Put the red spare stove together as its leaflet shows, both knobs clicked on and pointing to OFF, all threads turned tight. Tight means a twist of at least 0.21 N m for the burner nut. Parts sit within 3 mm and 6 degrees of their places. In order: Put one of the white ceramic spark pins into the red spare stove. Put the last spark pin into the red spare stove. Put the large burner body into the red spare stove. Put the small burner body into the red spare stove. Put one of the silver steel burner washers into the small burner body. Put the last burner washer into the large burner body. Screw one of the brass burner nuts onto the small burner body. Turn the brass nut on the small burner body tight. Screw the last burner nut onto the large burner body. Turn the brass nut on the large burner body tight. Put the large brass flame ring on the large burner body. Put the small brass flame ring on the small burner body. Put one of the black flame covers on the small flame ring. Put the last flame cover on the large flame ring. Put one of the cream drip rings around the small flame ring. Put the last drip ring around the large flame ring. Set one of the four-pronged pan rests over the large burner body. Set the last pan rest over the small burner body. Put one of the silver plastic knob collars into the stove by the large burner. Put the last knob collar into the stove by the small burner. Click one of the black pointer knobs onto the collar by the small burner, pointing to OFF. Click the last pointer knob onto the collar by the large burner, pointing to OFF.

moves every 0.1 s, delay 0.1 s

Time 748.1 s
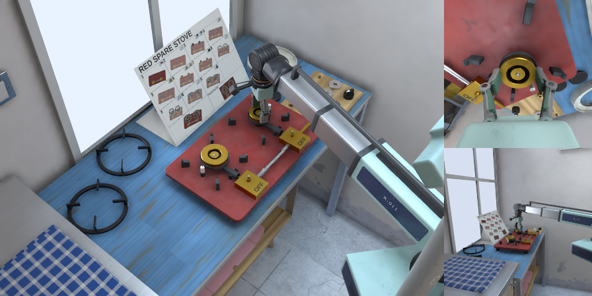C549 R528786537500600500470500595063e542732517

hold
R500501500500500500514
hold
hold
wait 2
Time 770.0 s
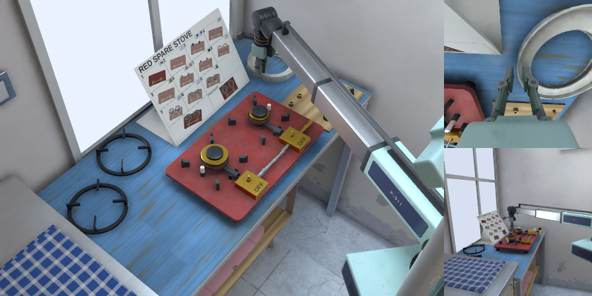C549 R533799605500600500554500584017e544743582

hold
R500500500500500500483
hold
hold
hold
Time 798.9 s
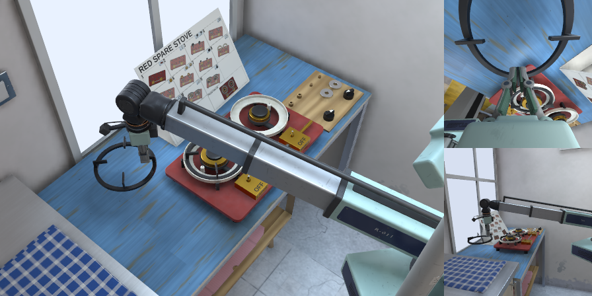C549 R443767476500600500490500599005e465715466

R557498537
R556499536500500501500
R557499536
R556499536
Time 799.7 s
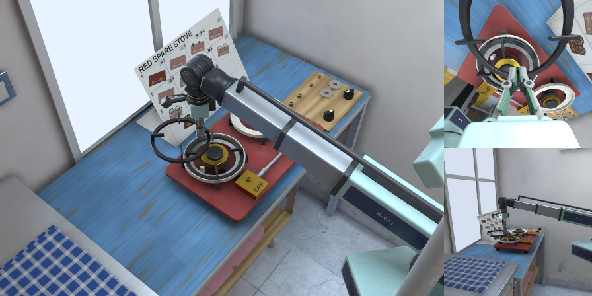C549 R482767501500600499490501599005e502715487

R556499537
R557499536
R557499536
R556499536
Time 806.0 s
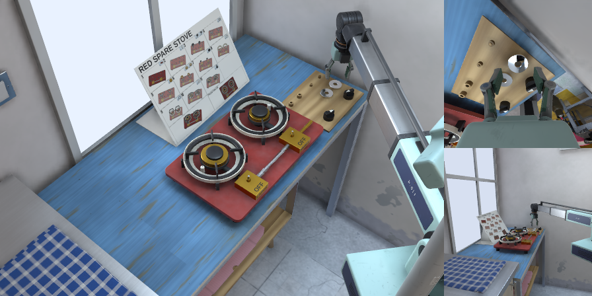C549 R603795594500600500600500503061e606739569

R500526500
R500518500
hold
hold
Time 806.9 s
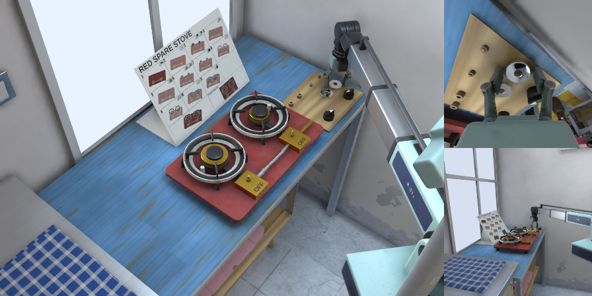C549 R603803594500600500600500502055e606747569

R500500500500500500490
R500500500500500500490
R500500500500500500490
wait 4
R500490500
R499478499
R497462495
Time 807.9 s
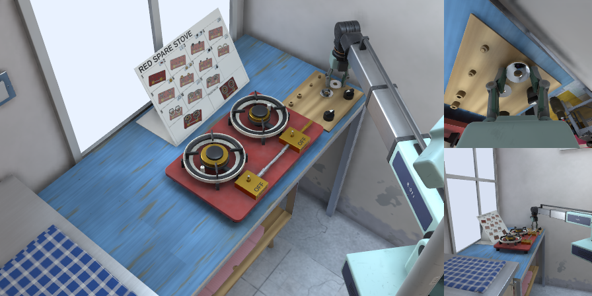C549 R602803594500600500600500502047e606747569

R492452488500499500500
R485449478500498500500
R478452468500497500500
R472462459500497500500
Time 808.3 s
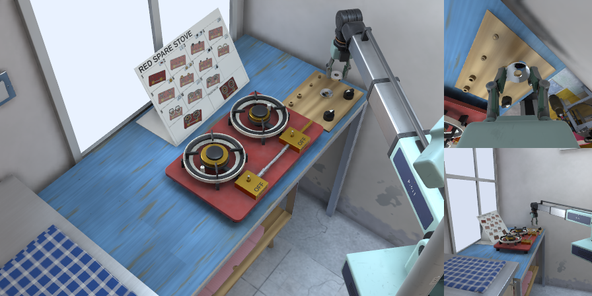C549 R600788590500600500600500503047e604734566

R468472453500496500500
R465482449500496500500
R464489447500496500500
R463494447499496501500
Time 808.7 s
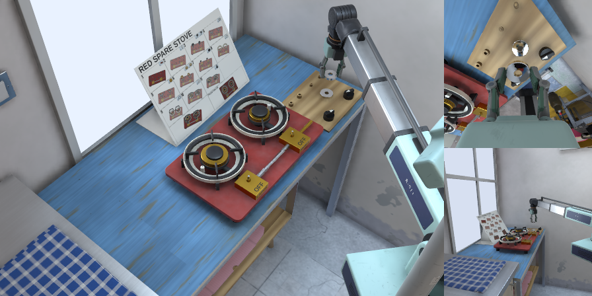C549 R590777575500600500600499507047e595724551

R463497446499495501500
R463500446499495501500
R462500445500495500500
R462500446500496500500
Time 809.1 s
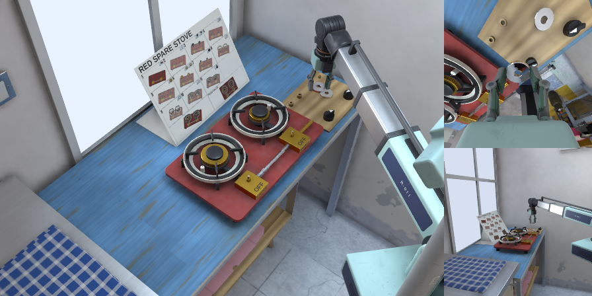C549 R577776557500600500599500513047e585723534

R462500446500496500500
R463500446500496500500
R463500446499495500500
R463500446499495501500
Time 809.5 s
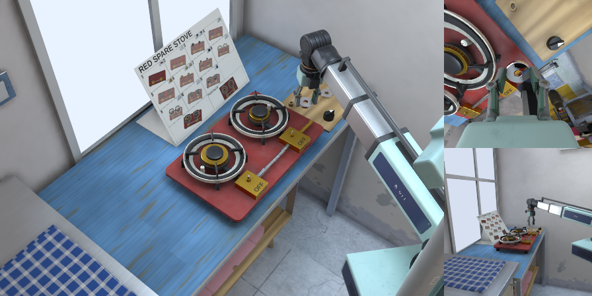C549 R563776538500600501598500518047e574724516

R463500446499495501500
R463500445500496501500
R462500445500496500500
R462500445500496500500
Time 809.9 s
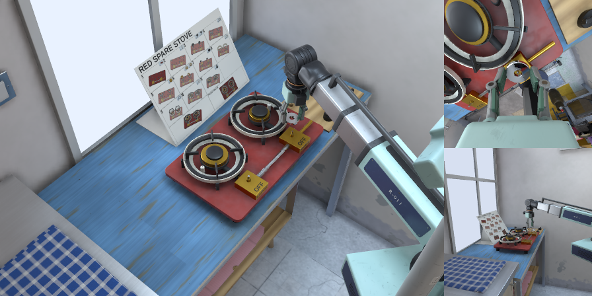C549 R550776520500600500597500523047e564724499

R462500446499496500500
R463500446499495500500
R463500446499495501500
R464501447500496501500
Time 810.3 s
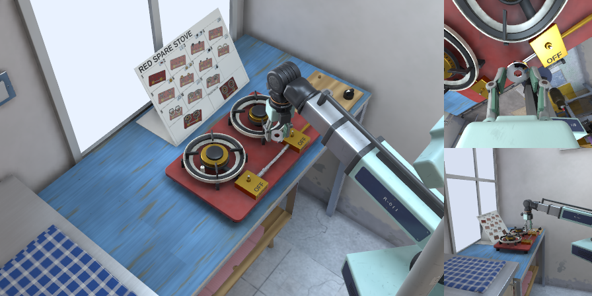C549 R539776503500600500596499527047e553724482

R464501448500496501500
R465502449500496500500
R467503452499496500500
R473505460499497500500
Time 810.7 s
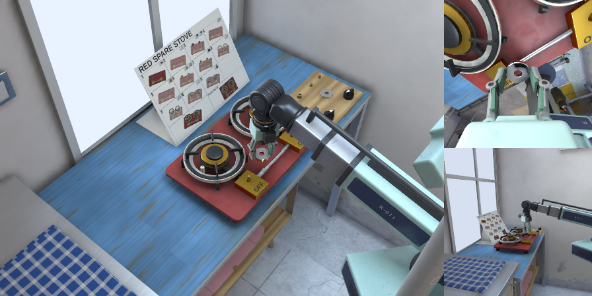C549 R524776483500600501594500533047e543725467

R479507470
R488506483499498501500
R494503492
hold
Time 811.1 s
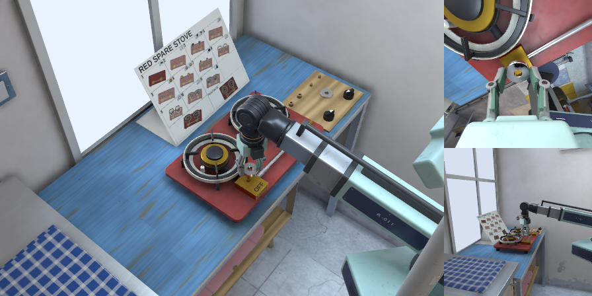C549 R517778472500600500593500536047e536726457

R500500500500500500500
hold
hold
R500507500
R500513500
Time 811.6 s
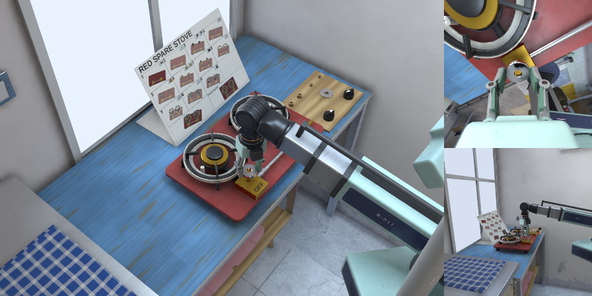C549 R516778471500600500593500536047e536727457

R500515500
R500512501
R500509501
R500509500
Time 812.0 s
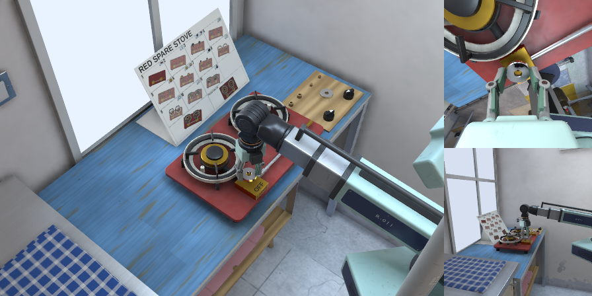C549 R516782471500600500593500536047e536730457

R500509500
R500510500
R500510500
R500510500
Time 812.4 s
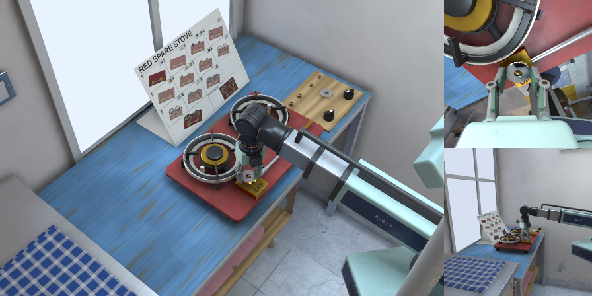C549 R516786471500600500593500536047e536733457

hold
hold
hold
hold
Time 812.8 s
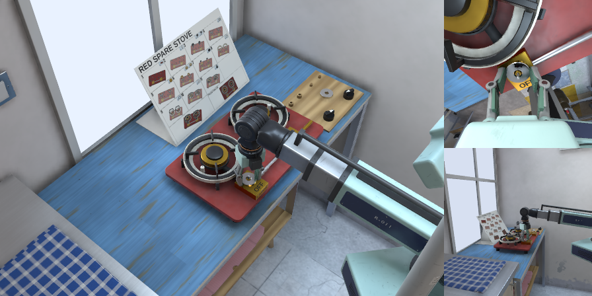C549 R516788471500600500593500536047e536735457

R500500500500500500511
hold
hold
hold
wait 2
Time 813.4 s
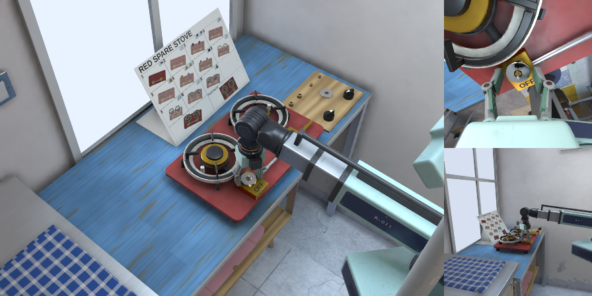C549 R516788471500600500593500536058e536735457

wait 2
R502488502
R504477506
R513469519
R523469533
R531476546
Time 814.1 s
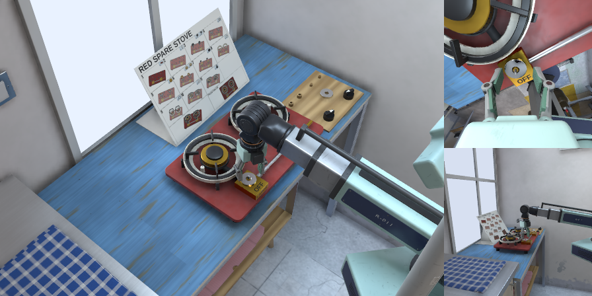C549 R517782473500600500593500536058e538730459

R536483553
R538491556
R539495557
R539497557
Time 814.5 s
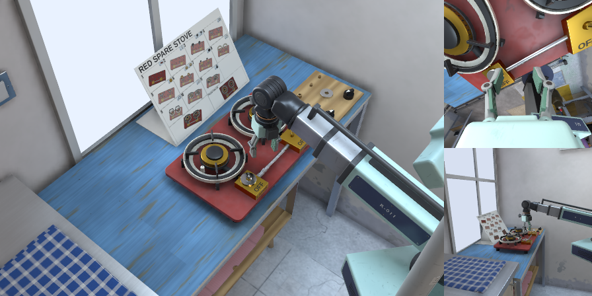C549 R527775488499600500593501536058e547724473

R538499557
R538500557
R539500557
R539500557
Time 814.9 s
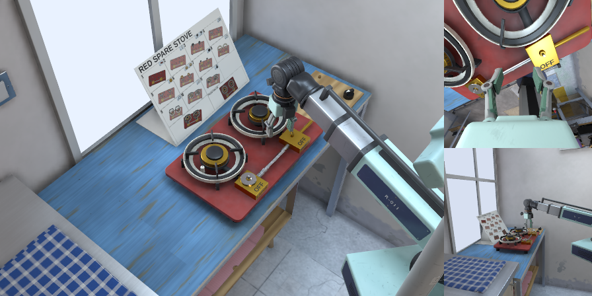C549 R543774509499600499593501536058e558723490

R539500557
R539500557
R539500557
R539500557
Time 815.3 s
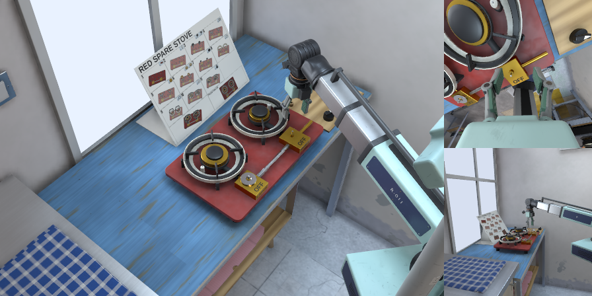C549 R556774529499600499593501537058e568723508

R538500556
R538501556
R538501556
R538503556
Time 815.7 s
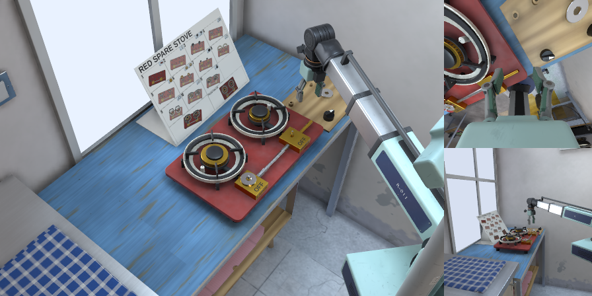C549 R570775548499600499593501537058e579723526

R538507555
R536513553
R534520550
R530529544
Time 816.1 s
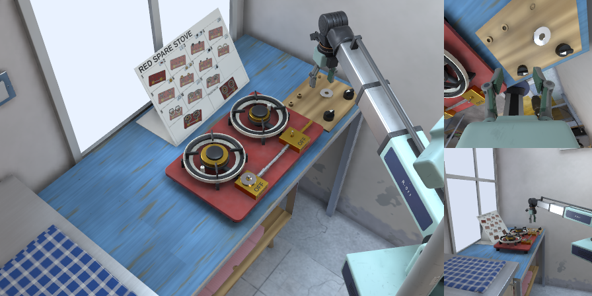C549 R583777567500600500593501536058e590724544

R524536536
R516538524
R509533513
R504522505
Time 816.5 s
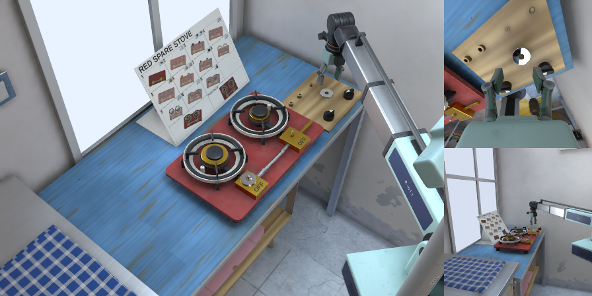C549 R592788581500600499593501536058e597734557

hold
hold
hold
hold
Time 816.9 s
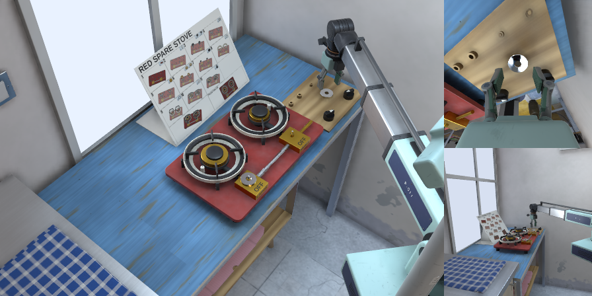C549 R593793582500600500593500536058e598739558

R500511500
R500521499
R500528500
R500526500
R500518500
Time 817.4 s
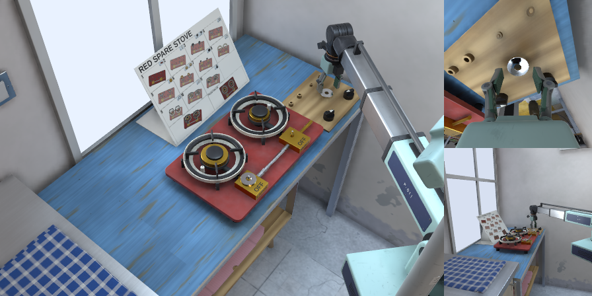C549 R593799582500600500593500536058e598743557

hold
hold
hold
R500500500500500500460
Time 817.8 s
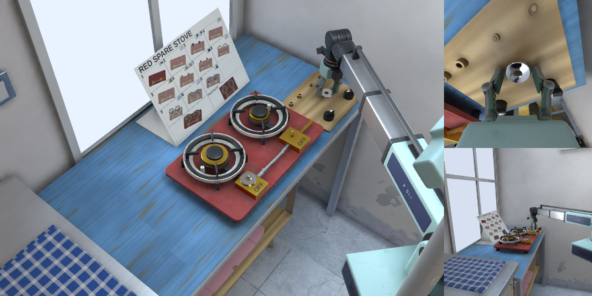C549 R593803582500600500593500536058e598747557

R500500500500500500460
R500500500500500500460
R500500500500500500460
R500501500500500500490
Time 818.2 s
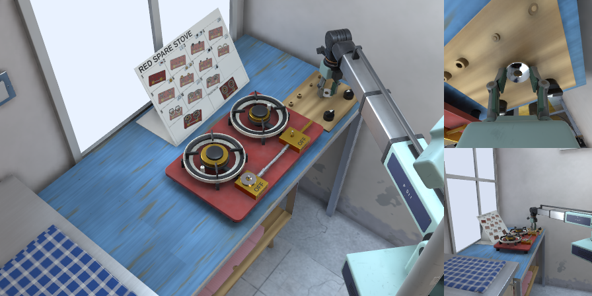C549 R593803582500600500593500536045e598747557

R500500500500500500490
R500500500500500500490
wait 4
R500491500
R499480499
R497465495
R494455490
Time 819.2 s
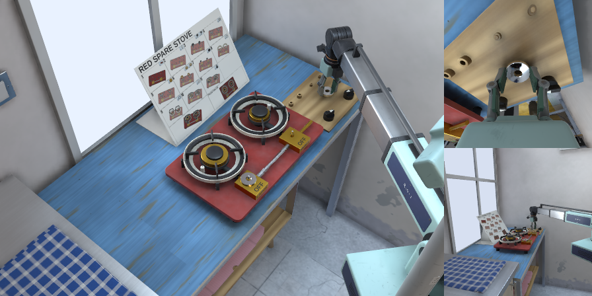C549 R593799582500600500593500536045e598745557

R489451480
R483452471
R477461462
R473470455
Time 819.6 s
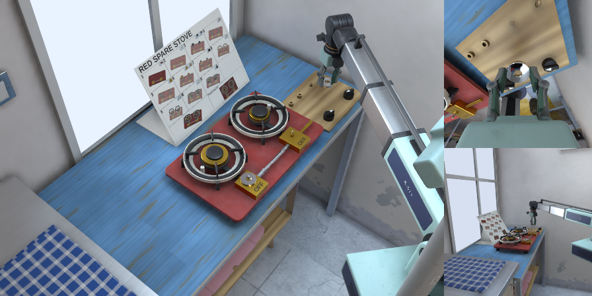C549 R588783574500600500593500536045e595731552

R470480450
R469487447
R468493447
R468497446
